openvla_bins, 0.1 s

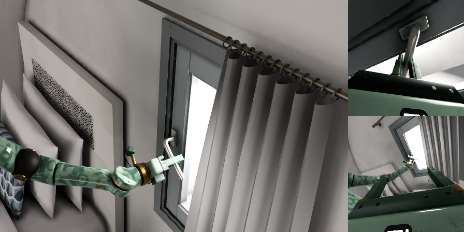R -360 248 736, 52 -36 77, 81 50 -31, 110. L 12 142 1299, 81 -26 53, 42 -38 -83, 17. Camera 1961, 6 -85 -53

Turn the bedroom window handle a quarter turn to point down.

128 128 128 128 128 128 255 126 129 131 140 126 135 0
